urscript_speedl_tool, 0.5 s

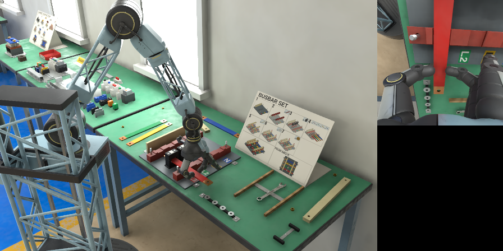R -7 1019 1369, 3 100 3, 76 -4 65, 22, tips 0 -23 159, 30 106 172, 0 21 161, -30 102 174. Base. Camera 1066, -2 49 87, 100 4 0

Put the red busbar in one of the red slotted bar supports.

speedl(in_tool([0.014, 0.000, 0.000, 0.00, 0.00, 0.00]), a=5)
rq_move(243)
set_thumb([0.000, 0.000, 0.000])
set_index([0.000, 0.000, 0.000])
set_middle([0.000, 0.000, 0.000])
set_ring([0.000, 0.000, 0.000])
set_base([0.000, 0.000, 0.000])
